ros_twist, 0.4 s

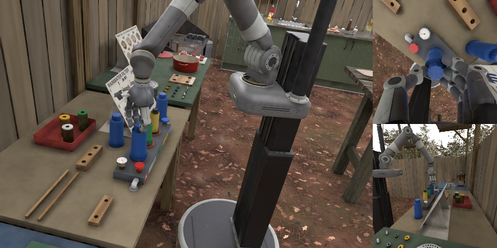R 540 137 209, 0 1 -100, 43 -90 -1, 36, tips 0 -28 175, 30 24 177, 0 31 178, -30 23 177. Base. Camera 476 1195 813, -10 -87 -48, -99 5 12

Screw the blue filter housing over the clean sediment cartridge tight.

twist: {linear: {x: 0.003, y: -0.001, z: -0.001}, angular: {x: -0.01, y: 0.01, z: -2.09}}
gripper: {position: 0.021}
thumb: {thumb_x: 0.000, thumb_y: 0.000, thumb_z: 0.000}
index: {index_x: 0.000, index_y: 0.000, index_z: 0.000}
middle: {middle_x: 0.000, middle_y: 0.000, middle_z: 0.000}
ring: {ring_x: 0.000, ring_y: 0.000, ring_z: 0.000}
cmd_vel: {linear: {x: 0.000, y: 0.000}, angular: {z: 0.000}}
